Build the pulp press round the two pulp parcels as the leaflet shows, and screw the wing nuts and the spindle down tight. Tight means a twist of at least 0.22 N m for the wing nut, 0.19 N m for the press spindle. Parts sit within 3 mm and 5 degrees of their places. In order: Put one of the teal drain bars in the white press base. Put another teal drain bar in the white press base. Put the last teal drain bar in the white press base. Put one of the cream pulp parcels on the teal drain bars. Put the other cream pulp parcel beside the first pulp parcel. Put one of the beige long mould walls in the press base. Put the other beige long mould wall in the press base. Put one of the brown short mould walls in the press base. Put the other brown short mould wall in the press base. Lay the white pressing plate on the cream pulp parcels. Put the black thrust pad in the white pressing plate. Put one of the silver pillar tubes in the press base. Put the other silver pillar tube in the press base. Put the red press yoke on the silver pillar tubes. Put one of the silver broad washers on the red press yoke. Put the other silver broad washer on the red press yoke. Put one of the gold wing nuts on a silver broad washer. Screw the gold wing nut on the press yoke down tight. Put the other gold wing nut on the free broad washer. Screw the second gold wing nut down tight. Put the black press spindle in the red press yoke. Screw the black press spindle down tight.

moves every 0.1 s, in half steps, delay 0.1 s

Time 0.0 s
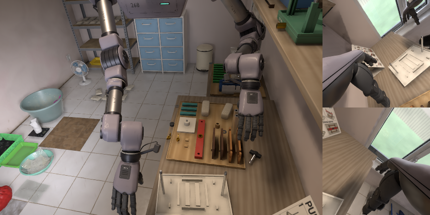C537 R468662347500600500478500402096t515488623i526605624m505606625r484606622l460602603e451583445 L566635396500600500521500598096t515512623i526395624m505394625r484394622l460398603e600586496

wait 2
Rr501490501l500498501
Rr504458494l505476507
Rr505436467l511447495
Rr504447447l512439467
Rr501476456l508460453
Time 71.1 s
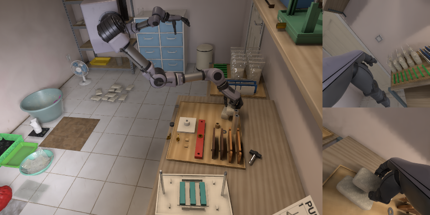C537 R590692500500600500593500462041t514519624i523575625m505575625r488543556l472540551e486643510 L532629667542591506410542488096t515512623i526395624m505394625r484394622l460398603e415625679

hold
hold
hold
R500478500
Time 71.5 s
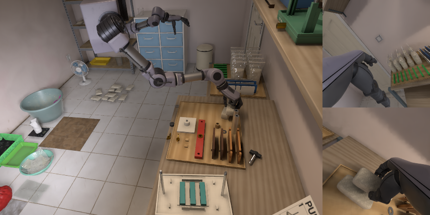C537 R590692500500600500593500462041t514519624i523575625m505575625r488543556l472540551e486643510 L532629667542590506410543488096t515512623i526395624m505394625r484394622l460398603e415625679

R500452500
R500422498t504529492
R497406491500502500500
R482414464500510500500
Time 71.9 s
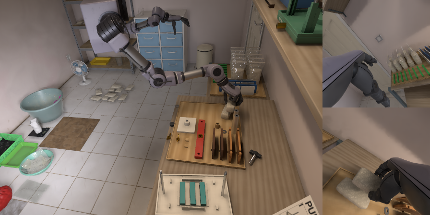C537 R590683500500600500593500462041t514519624i523575625m505575625r488543556l472540551e486643510 L532629667542590506410543488096t515512623i526395624m505394625r484394622l460398603e415625679

R463436433500518500500
R449468408500524502500
R442488397500528502500
R441498393500530502500
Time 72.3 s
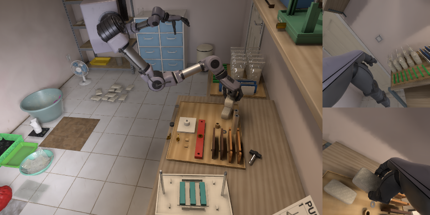C537 R583670488501600500588500452041t515519624i523575625m505575625r488543556l472540551e483644503 L532629667542591506410543488096t515512623i526395624m505394625r484394622l460398603e415625680

R441500395500530500500
R442502397500530500500
R442508397500528502500
R444514397500528502500
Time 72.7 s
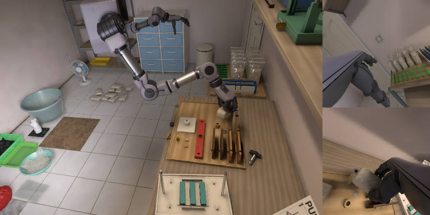C537 R571670465501600500575500434041t515519624i523575625m505575625r488543556l472540551e474647485 L532629667542590506410543488096t515512623i526395624m505394625r484394622l460398603e415625680

R444520399500528500500
R442526399500530500500
R442526399498528500500
R444526397498528502500
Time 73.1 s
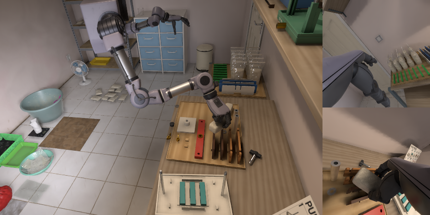C537 R559674443500600501560500420041t515519624i523575625m505575625r488543556l472540551e464645466 L532629667542591506410543488096t515512623i526395624m505394625r484394622l460398603e415625680

R444526399500528502500
R444526399500528500500
R442526399500528500500
R442526399500528500500
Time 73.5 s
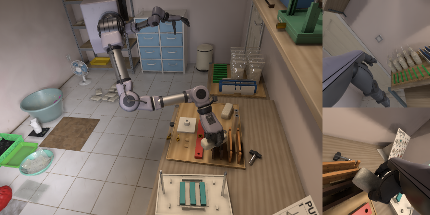C537 R547680421500600500542500409041t515519624i523575625m505575625r488543556l472540551e454637450 L532629667542590506410543488096t515512623i526395624m505394625r484394622l460398603e415625680

R444524399498528500500
R444524401498528500500
R444526399500528500500
R442526397500528500500
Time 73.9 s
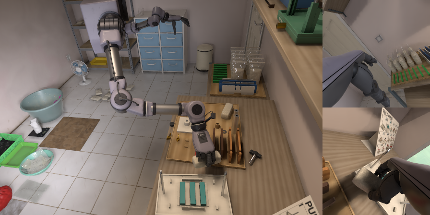C537 R536686400500600500522500402041t515519624i523575625m505575625r488543556l472540551e449628439 L532629667542590506410543488096t515512623i526395624m505394625r484394622l460398603e415625680

R444524399498528500500
R447524406498528500500
R455520419500524500500
R464516437500518502500
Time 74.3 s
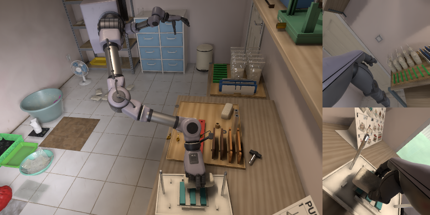C537 R524692378500600500502500400041t515519624i523575625m505575625r488543556l472540551e449624435 L532629667542590506410543488096t515512623i526395624m505394625r484394622l460398603e415625680

R477510458498512502500
R489506480
R497502493
hold
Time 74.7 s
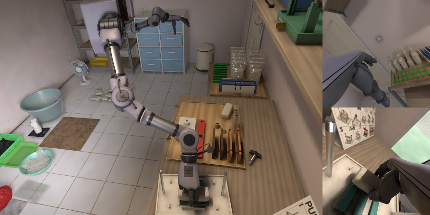C537 R519695368500600500492500400041t515519624i523575625m505575625r488543556l472540551e453624436 L532629667542590506410543488096t515512623i526395624m505394625r484394622l460398603e415625679

hold
hold
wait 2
R500504502
R497512504
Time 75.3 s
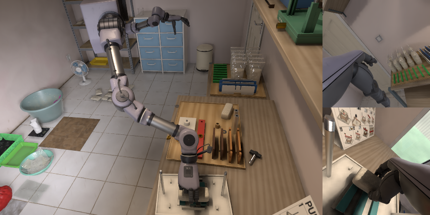C537 R519695368500600500492500400041t515519624i523575625m505575625r488543556l472540551e453624436 L532629667542590506410543488096t515512623i526395624m505394625r484394622l460398603e415625679

R497514504
R498512500t502522495i499488498m500490498
R500506498t501508499i500496499m500497499
Rt500499500i500501500m500501500
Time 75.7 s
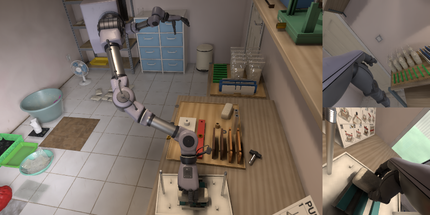C537 R518697369500600500492500400041t515519624i523575625m505575625r488543556l472540551e454625437 L532629667542590506410543488096t515512623i526395624m505394625r484394622l460398603e415625679

hold
Rt500499500i500501500
Rm500501500
Rt500498500i500503500m500503500
Rt500493500i501506500m500507500r500499503l500499502
Rt500494500m500506500r500498506l500499504
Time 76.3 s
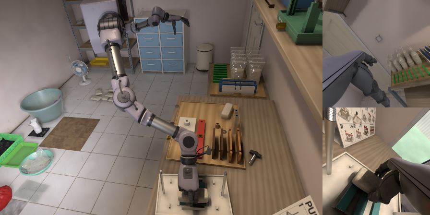C537 R518698369500600500492500400047t515516624i523577625m505578625r488543556l472540551e454626438 L532629667542590506410543488096t515512623i526395624m505394625r484394622l460398603e415625679

Rt500497500i500502500m500503500r500498508l500499504
Rm500499500l500499505
Rm500499500r500499504l500499504
Rr500500503l500499504
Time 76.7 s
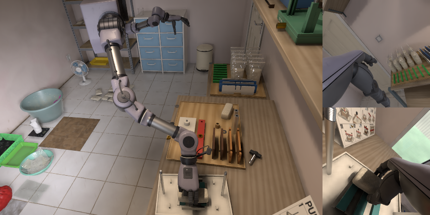C537 R518698369500600500492500400056t515511624i524582625m505583625r489540563l473539555e454626438 L532629667542590506410543488096t515512623i526395624m505394625r484394622l460398603e415625679

Rr500500502
hold
R500498500
R500478500
R503454505t500499500i500502500m500502500
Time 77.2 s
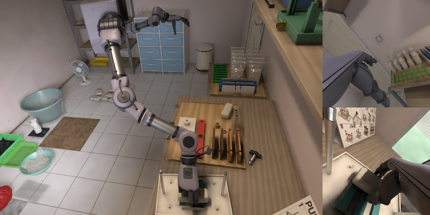C537 R518697369500600500492500400055t515511624i524582626m505582625r489540566l473538559e454626438 L532629667542590506410543488096t515512623i526395624m505394625r484394622l460398603e415625679

R514436525500494500500t500498500
R526432551502488500500
R538430575502482500500t500499500
R545434591502478500500
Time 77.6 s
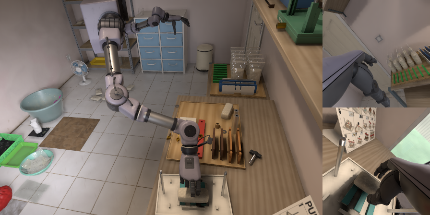C537 R521686374500600499496499400058t515510624i524583626m505584625r489540566l473538559e447617430 L532629667542590506410543488096t515512623i526395624m505394625r484394622l460398603e415625680

R551454604502474500500
R556476611502472500500
R558492615502472500500
R559498616502472500500
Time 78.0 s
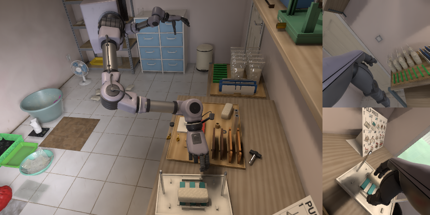C537 R531676395500600499514499401059t515510624i524583626m505584625r489540566l473538559e445615428 L532629667542590506410543488096t515512623i526395624m505394625r484394622l460398603e415625679

R558500613502474500500
R560500614500472500500
R559500616500472500500
R558500613500472500500
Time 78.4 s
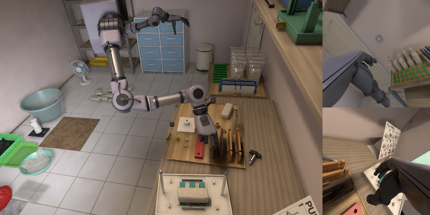C537 R543675419500600500534500406059t515510624i524583626m505584625r489540566l473538559e452633445 L532629667542590506410543488096t515512623i526395624m505394625r484394622l460398603e415625679

R558500613500472498500
R559502616500472498500
R558502611502474500500
R558500613502474500500
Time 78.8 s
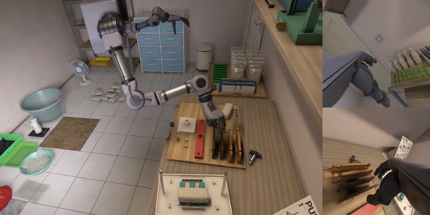C537 R555675443500600500552499415059t515510624i524583626m505584625r489540566l473538559e461646467 L532629667542590506410543488096t515512623i526395624m505394625r484394622l460398603e415625679

R558500613500472500500
R558500615500472500500
R556500611500474500500
R558502611500472498500
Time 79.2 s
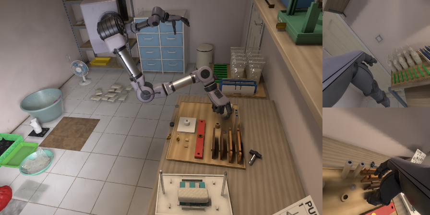C537 R567675468500600500568500427059t515510624i524583626m505584625r489540566l473538559e471650489 L532629667542590506410543488096t515512623i526395624m505394625r484394622l460398603e415625679

R556514611500472498500
R551530604502476500500
R547546593502478500500
R541554580500480498500
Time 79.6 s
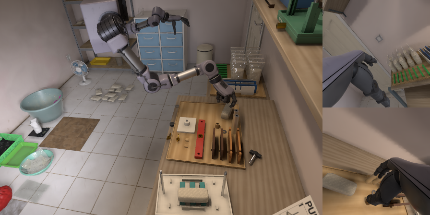C537 R578678492500600500581500441059t515510624i524583626m505584625r489540566l473538559e479647508 L532629667542590506410543488096t515512623i526395624m505394625r484394622l460398603e415625679

R530548560500486498500
R518534538500490498500
R509518516
R503508505
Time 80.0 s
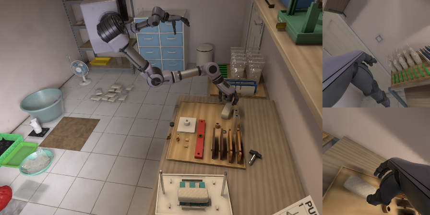C537 R585687505500600500587500451059t515510624i524583626m505584625r489540566l473538559e482644516 L532629667542590506410543488096t515512623i526395624m505394625r484394622l460398603e415625679

R502502502
hold
hold
hold
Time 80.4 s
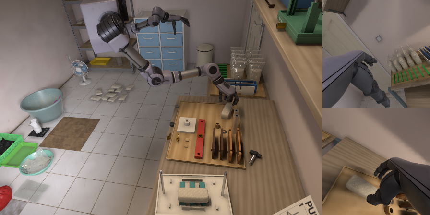C537 R585688506500600500588500452059t515510624i524583626m505584625r489540566l473538559e482644516 L532629667542590506410543488096t515512623i526395624m505394625r484394622l460398603e415625679

hold
R502516500
R506532503500498500500
R507546507
R509552508500498500500
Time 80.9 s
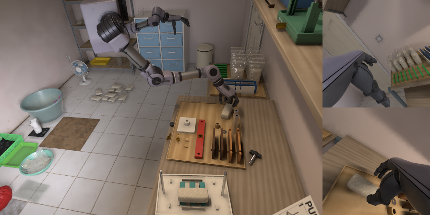C537 R586693507500600500588500452059t515510624i524583626m505584625r489540566l473538559e483644516 L532629667542590506410543488096t515512623i526395624m505394625r484394622l460398603e415625679

R505550505
R504540503
R502532502
R500524500
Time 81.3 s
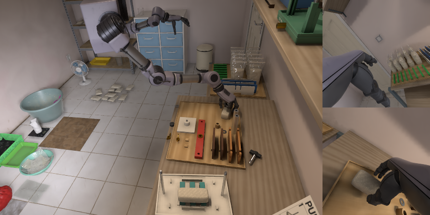C537 R587702508500600500588500453059t515510624i524583626m505584625r489540566l473538559e485642516 L532629667542590506410543488096t515512623i526395624m505394625r484394622l460398603e415625679

R498516500502500500500
hold
hold
Rt500502500i500498500m500498500
R500500500t500506500i500495500m500495500
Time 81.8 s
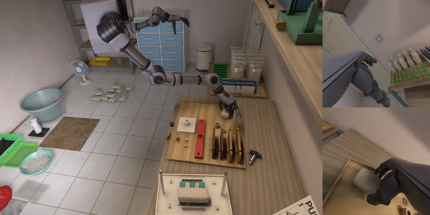C537 R587705508500600501588500453059t515510624i524583626m505584625r489540566l473538559e485642516 L532629667542590506410543488096t515512623i526395624m505394625r484394622l460398603e415625679

Rt500509500i499492500m500492500
R502500500t500505500i500495500m500495500
Rt500504500i500495500m500495500
Rt500499500i500499500m500499500
